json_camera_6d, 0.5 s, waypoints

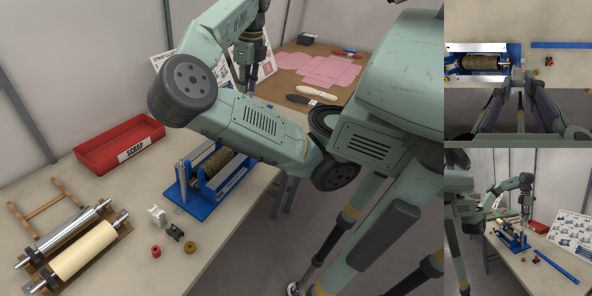R 72 -179 719, -2 76 64, 60 -51 62, 24. Base. Camera 1385, 3 -76 -65
{"arm": {"position": [0.072, -0.179, 0.719], "rotation": [-0.802, -0.399, 0.444, 0.597, -0.506, 0.623], "gripper": 0.024}, "base": [0.000, 0.000, 0.000]}

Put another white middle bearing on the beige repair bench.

{"arm": {"position": [0.104, -0.143, 0.831], "rotation": [-0.802, -0.400, 0.445, 0.597, -0.507, 0.621], "gripper": 0.016}, "base": [0.000, 0.000, 0.000]}
